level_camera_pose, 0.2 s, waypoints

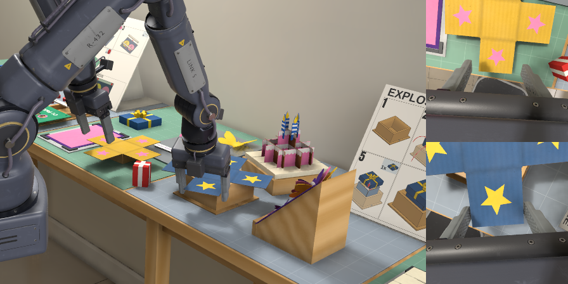R 17 559 1275, 11 93 34, 95 0 -30, 83. L -246 526 1506, 21 95 25, 77 0 -63, 78. Camera 613, 2 33 94, 100 -6 0
R504640569511593534595500470083 L439631627521595525577500437078

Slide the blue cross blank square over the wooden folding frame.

R504640569511593534595500470080 L439631627521595525578500437078
